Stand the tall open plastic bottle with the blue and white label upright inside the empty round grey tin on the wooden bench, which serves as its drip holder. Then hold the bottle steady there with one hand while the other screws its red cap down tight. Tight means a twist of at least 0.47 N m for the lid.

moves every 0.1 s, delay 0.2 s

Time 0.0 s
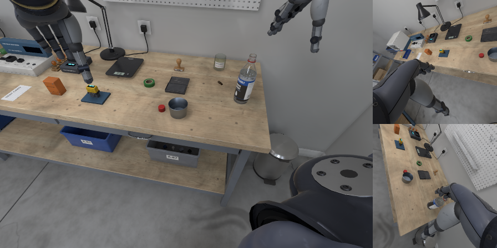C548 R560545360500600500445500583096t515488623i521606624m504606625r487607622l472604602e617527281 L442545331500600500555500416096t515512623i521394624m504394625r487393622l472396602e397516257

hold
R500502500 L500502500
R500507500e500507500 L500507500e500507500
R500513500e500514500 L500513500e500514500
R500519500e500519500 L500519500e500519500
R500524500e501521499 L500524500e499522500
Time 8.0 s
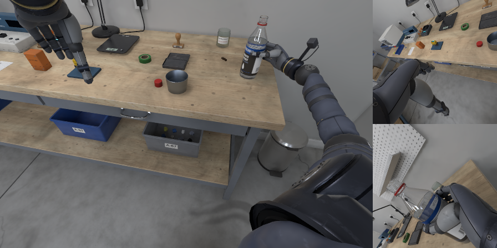C548 R566584428408500539539500592072t515501624i521588625m504587625r488587622l473585609e594592308 L442546331500600500555500416096t515512623i521394624m504394625r487393622l472396602e397516257

Ri501500500r501500500l500499500
Rt500514501i500494500m500496500r500498500
Rt501526499i500488499m500493499r500497500l500498501
Rt502535497i499482499m500491499r500496500l500497501
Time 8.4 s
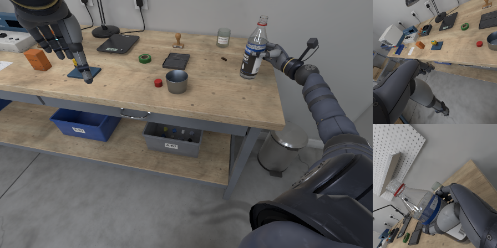C548 R566584428408500539539500592072t515500624i521586625m504588625r488587622l473586609e594592308 L442546331500600500555500416096t515512623i521394624m504394625r487393622l472396602e397516257

R500496500r500496500l500496501
R500488500t501533496i499480498m500490499r500495500l500498500
R500477500m500490498r500495500l500498500
R500466499t503531496l501498500
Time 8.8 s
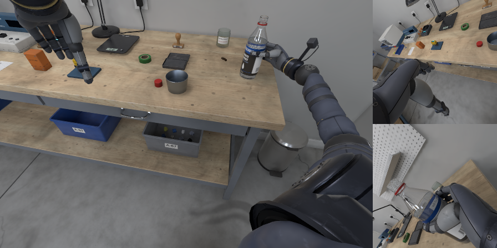C548 R566584428408501539539501592065t515505625i521584626m504585625r488585622l472584609e594592308 L442546331500600500555500416096t515512623i521394624m504394625r487393622l472396602e397516257

R494461496501498500500r500495499l501497500e513478501
R484459494501496500500e513476502
R472468491500493500500e507483504
R461483488500489500500e500493505
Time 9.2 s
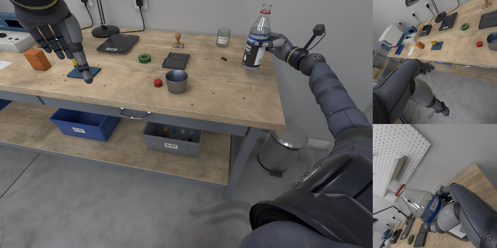C548 R565572428407500538538500593061t513507625i520582625m503583625r487583622l472583609e598585308 L442545331500600500555500416096t515512623i521394624m504394625r487393622l472396602e397516256

R454495487500487500500t504530496m501493499r501495500l500497500e494501506
R452498487500487500500e491504508
R452499486500486500500e490503509
R453499486500486500500e488504510
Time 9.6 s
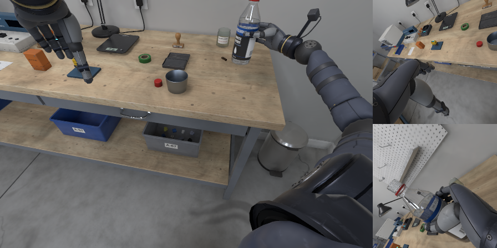C548 R549564423403500524524500597061t514507625i520582625m503583625r487583621l473582609e599581310 L442545331500600500555500416096t515512623i521394624m504394625r487393622l472396602e397516256

R453499486500487500500e486506511
R452500486500487500500e484506512
R452500486500487500500e482506513
R452499486501487500500e479506514
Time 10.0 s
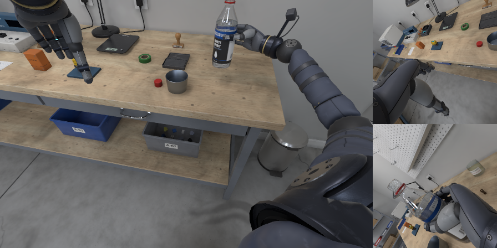C548 R528564416400500503503500600061t515507625i520582625m504582625r488582621l472581609e593583314 L442545331500600500555500416096t515512623i521394624m504394625r487393622l472396602e397516256

R453499486500487500500e477505515
R453499487500487500500e475504515
R457500488500488500500e475504514
R462500489500490500500e478503512
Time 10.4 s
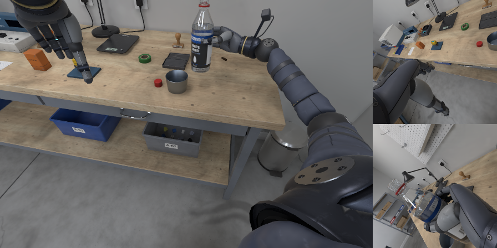C548 R507565410401500483483500599060t515507625i520582625m504582625r488582621l472581609e584586321 L442545331500600500555500416096t515512623i521394624m504394625r487393622l472396602e397516256

R470499491500492500500
R477498492500493500500
R486498495500496500500
R494498497
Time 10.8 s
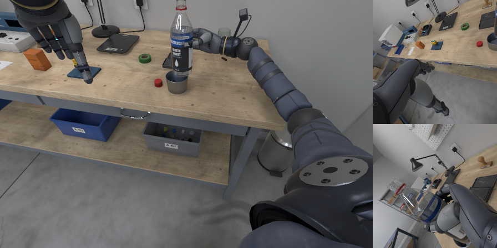C548 R491565405405500468468500595060t515507625i520582625m504582625r488582621l472581609e574587326 L442546331500600500555500416096t515512623i521394624m504394625r487393622l472396602e397516256

R499499499
hold
hold
hold
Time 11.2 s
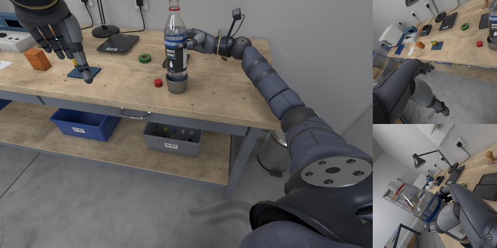C548 R487565404407500464464500593060t515507625i520582625m504582625r488582621l472581609e572588327 L442546331500600500555500416096t515512623i521394624m504394625r487393622l472396602e397516256

hold
R500497498
hold
hold
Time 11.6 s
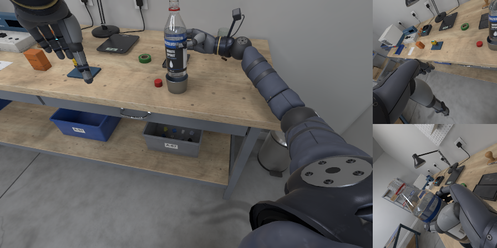C548 R487565404407500464464500593060t515507625i520582625m504582625r488582621l472581609e572588327 L442546331500600500555500416096t515512623i521394624m504394625r487393622l472396602e397516256

hold
R499502500
R498506501
R499510501
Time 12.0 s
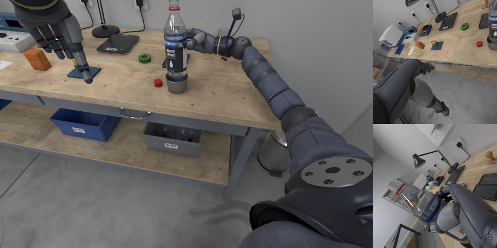C548 R487565404407500464464500593060t515507625i520582625m504582625r488582621l472581609e572588327 L442546331500600500555500416096t515512623i521394624m504394625r487393622l472396602e397516256

R500513500
R500517499
R500518499t501530496i501483498r500496500
R500517499
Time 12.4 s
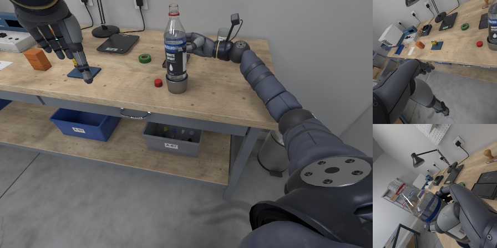C548 R486570404407500465465500593060t515507625i520582625m504582625r488582621l472581609e570590327 L442546331500600500555500416096t515512623i521394624m504394625r487393622l472396602e397516256

R500515499
R500511499
R500507499
R500504499
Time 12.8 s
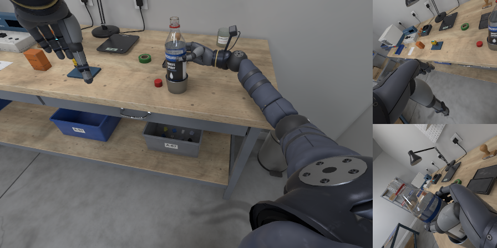C548 R486578404407500464464500593060t514507625i521582626m504582625r487582622l472581609e569593325 L442546331500600500555500416096t515512623i521394624m504394625r487393622l472396602e397516256

hold
hold
hold
R502497492500498500500
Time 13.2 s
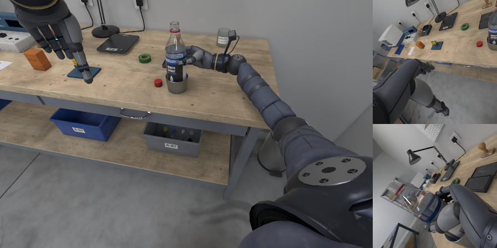C548 R486581404407500465465500593060t514507625i521582626m504582625r487582622l472581609e568595325 L442546331500600500555500416096t515512623i521394624m504394625r487393622l472396602e397516256

R504498484500495500500t503530496m500494500
R506498478500494500500
R506498474500493500500e517500491
R506498473500493500500
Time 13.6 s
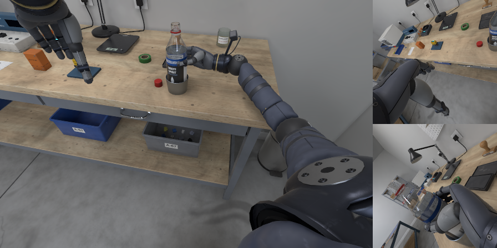C548 R487580401408500461461500592061t514507625i521582626m504583625r487582622l472581609e570595324 L442546331500600500555500416096t515512623i521394624m504394625r487393622l472396602e397516256

R505500476500493500500
R504503483500495500500
R502506490
R500506496500499499500
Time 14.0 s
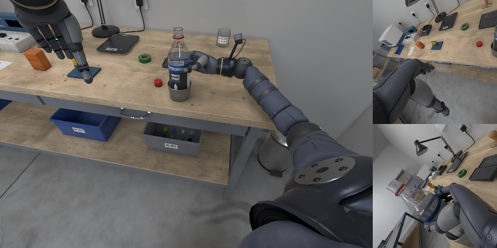C548 R490580390412500453453500588061t514507625i521582626m504583626r487582622l472581609e576595320 L442545331500600500555500416096t515512623i521394624m504394625r487393622l472396602e397516256

hold
Rt504530496m500493499
hold
R500499500500500500500
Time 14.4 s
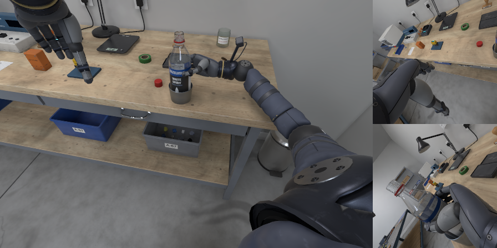C548 R490582388413500451451499587060t515507625i522582626m504583626r488582622l473582609e577596319 L442545331500600500555500416096t515512623i521394624m504394625r487393622l472396602e397516257

hold
hold
hold
R501500499t503526497i499486498m500494499
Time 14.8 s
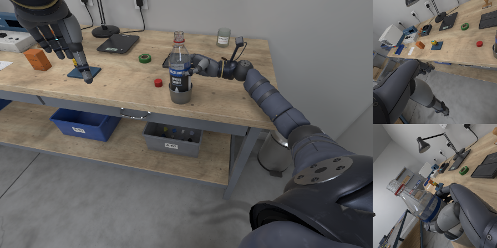C548 R490582388413500450450499587060t515507625i521582626m504582626r488582622l473581609e577596319 L442545331500600500555500416096t515512623i521394624m504394625r487393622l472396602e397516257

R500502499499499500500t501511500i500494500m500498500r500498500l500499500
R500502499t500499500i500501500m500501500r500501500l500501500
Rt499498500i501502500m500502500r500502500l500502500
Rt500498500i500503500m500503500r500503500l500504500
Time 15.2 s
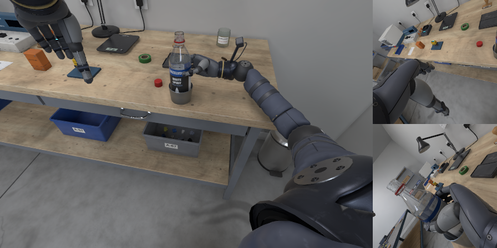C548 R490582388413500450450499587061t516507625i521582626m504583626r488582622l473581609e576597319 L442545331500600500555500416096t515512623i521394624m504394625r487393622l472396602e397516257

R500500500499499499500t500498500i500503500m500504500r500504500l500504500
R500500500t500491500i500513500m500513500r500513500l500510498
R501500501t500483498i500519499m500519500r500520500l500515495
R509500505500501500500i500514500r500516500
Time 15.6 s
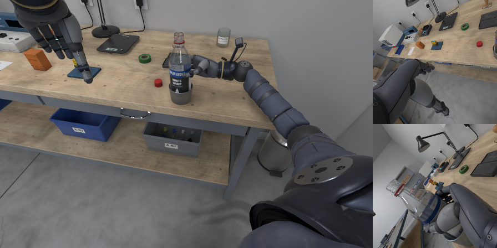C548 R490582388414500449449500586069t515502625i521586626m504586626r488586622l473585609e576596319 L442545331500600500555500416096t515512623i521394624m504394625r487393622l472396602e397516257

R519499510t500494499i500507499m500508499l500508497
R529500516500501500500t500501500
R536499521500501499500 L500500501501500499500
R539494529500503497500l499502499 L500503505503499495500
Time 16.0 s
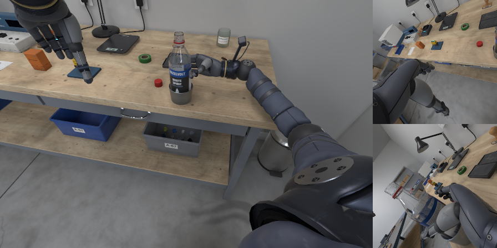C548 R495582390414500450450500586096t515487623i521603625m504604626r487604622l473600604e577595320 L442545331500600500555500416096t515512623i521394624m504394625r487393622l472396602e397516257

R533487534499506493500 L500507509506498491500
R508475533497510486500 L500510513510498487500
R481464531496515479500 L501513516513497483500
R468459529496517476500 L500515519515497480500
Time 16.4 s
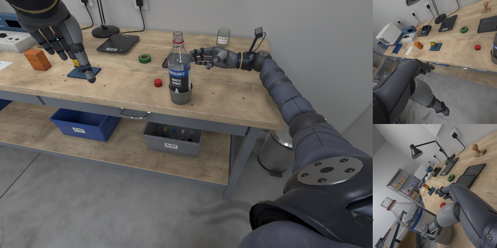C548 R510580402411504454454503589096t515489623i521604625m504604625r487604622l472602603e576588325 L442547333507600505556500417096t515512623i521394624m504394625r487393622l472396602e395519256

R466458529496518476500 L500517521516497478500
R466458530496519477500 L501520521516497476500e481539492
R465458531496519477500 L502522521516498476500
R465461528496518476500 L501524519516500477500
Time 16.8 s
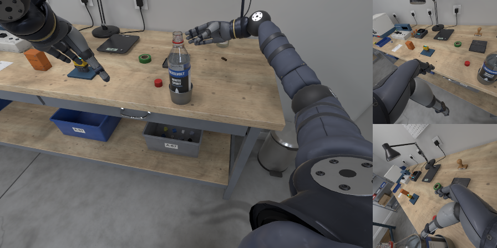C548 R500565417409532474480521596096t515490623i521604625m504604625r487604622l472603603e574571334 L444553343534590526560501420096t515512623i521394624m504394625r487393622l472396602e387532255

R465467524496518475500 L501526517517501477500
R466481515496518475500 L501529515517501476500
R467496505496517474500 L502530515517503476500
R470515495496515474500 L502531514516504477500e505559486
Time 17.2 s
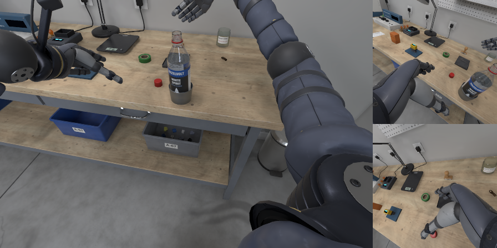C548 R486550430421561493515529594096t515490623i521604625m504604625r487605622l472603603e551549343 L446562352562564545560499420096t515512623i521394624m504394625r487393622l472396602e381553250

R472530487496514474500 L502530513516504478500e512556488
R476543479496512475500 L502528512515503480500
R480550474496510477500 L503524511512503483500
R483554472496509479500e480518497 L502518508509502487500
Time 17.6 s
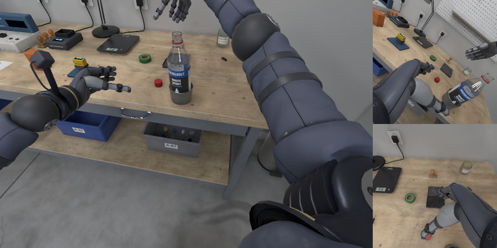C548 R475557429450587503547524585096t515490623i521604625m504604625r487605622l472603603e529538342 L448574358581527553555498417096t515512623i521394624m504394625r487393622l472396602e383579245

R485553472496508481500 L502513505507502490500
R487547474496507483500 L501507502504501495500
R488540477497506486500
R491531482498504489500
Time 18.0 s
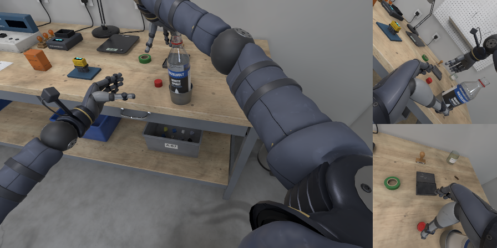C548 R469580417481598503564510576096t515490623i521604625m504604625r487605622l472603603e519546341 L449582362586502551551500414096t515512623i521394624m504394625r487393622l472396602e390593243

R494523488498503492500 L501499500500500500500
R497512494499502495500
L500500500
hold
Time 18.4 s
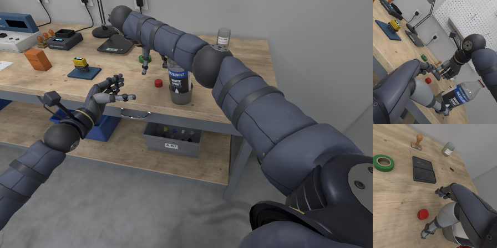C548 R465594409498600501570501571096t515490623i521604625m504604625r487605622l472603603e510552338 L449583362586500551551500414096t515512623i521394624m504394625r487393622l472396602e391594243

hold
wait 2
R500500500
R500500501
hold
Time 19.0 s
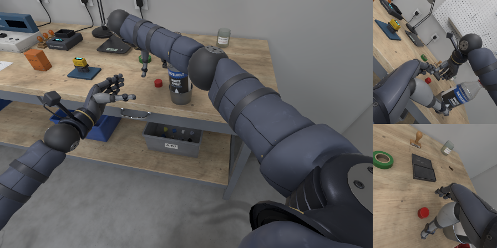C548 R465595409500600500571500571096t515490623i521604625m504604625r487605622l472603603e508552337 L449583362586500551551500414096t515512623i521394624m504394625r487393622l472396602e391594243

hold
hold
Re501495501
hold
R500500500e501490500 Le500500501
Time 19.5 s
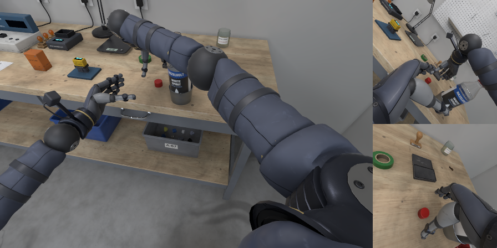C548 R465595409500600500571500571096t515490623i521604625m504604625r487605622l472603603e508552337 L449583362586500551551500414096t515512623i521394624m504394625r487393622l472396602e391594243

Re501486499
Re501487499
Re499489499
R500500499499500500500e498489498
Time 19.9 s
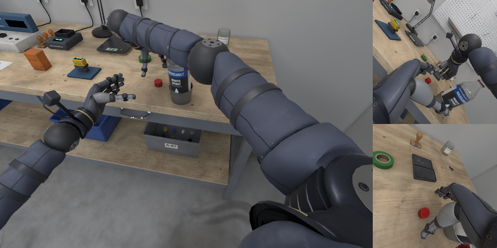C548 R465595409500600501571499571096t515490623i521604625m504604625r487605622l472603603e508548337 L449582362586500551551500414096t515512623i521394624m504394625r487393622l472396602e391593243

Re498488497
Re498488497
Re498490497
hold
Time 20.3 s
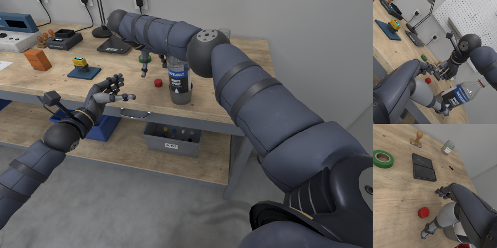C548 R465595409500600500571500571096t515490623i521604625m504604625r487605622l472603603e507543337 L449582362586500551551500414096t515512623i521394624m504394625r487393622l472396602e391593243

hold
R500501500t500502501i500499500m500499500l500501500
R500505500t500511501i500491500m500490500r500492500l500495503
R500511500t500513501i500488500m500487500r500489500l500492504
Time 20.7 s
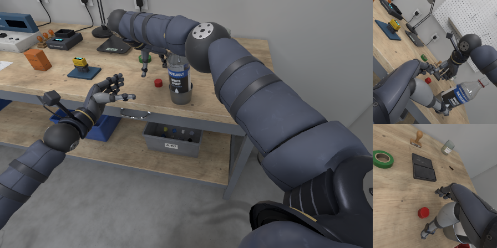C548 R465595409500600500571500571096t515490623i521604625m504604625r487605622l472603603e507540336 L449582362586500551551500414096t515512623i521394624m504394625r487393622l472396602e391593243

R501517500i500488500m500487500r500489499l500490505e501505500
R501521500i500488500m500488500r500490499l500489504e500507500
R501520500t500503498i500487500m500488500r500489500l500488502
R500519500t500509499i500495500m500494500r500488500l500492501
